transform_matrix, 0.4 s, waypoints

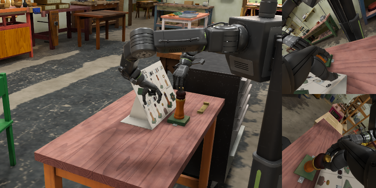R 398 104 184, 1 -1 -100, -40 91 -2, 17, tips 11 25 104, 20 55 105, 5 55 104, -8 34 48, -18 35 43. L 384 299 152, -10 -8 -99, 38 92 -11, 50, tips 12 -8 105, 20 -70 105, 5 -71 105, -8 -34 56, -18 -33 51. Base. Camera -707 1139 690, 77 -54 -34, -57 -82 4
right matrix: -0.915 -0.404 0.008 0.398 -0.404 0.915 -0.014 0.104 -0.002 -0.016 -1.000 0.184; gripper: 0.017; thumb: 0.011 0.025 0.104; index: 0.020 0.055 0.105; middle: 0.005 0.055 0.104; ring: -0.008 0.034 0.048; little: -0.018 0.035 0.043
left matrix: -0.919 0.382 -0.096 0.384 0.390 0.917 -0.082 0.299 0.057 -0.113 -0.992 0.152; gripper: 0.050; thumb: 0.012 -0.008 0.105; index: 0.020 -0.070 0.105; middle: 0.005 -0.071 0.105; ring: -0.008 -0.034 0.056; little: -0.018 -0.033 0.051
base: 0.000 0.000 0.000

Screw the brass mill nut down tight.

right matrix: -0.956 0.292 -0.007 0.395 0.292 0.956 -0.006 0.104 0.005 -0.008 -1.000 0.184; gripper: 0.002; thumb: 0.015 0.038 0.100; index: 0.019 0.049 0.103; middle: 0.005 0.049 0.102; ring: -0.008 0.035 0.047
left matrix: -0.919 0.382 -0.096 0.384 0.390 0.917 -0.082 0.300 0.057 -0.113 -0.992 0.152; thumb: 0.013 -0.008 0.105; index: 0.020 -0.070 0.106; ring: -0.008 -0.033 0.055
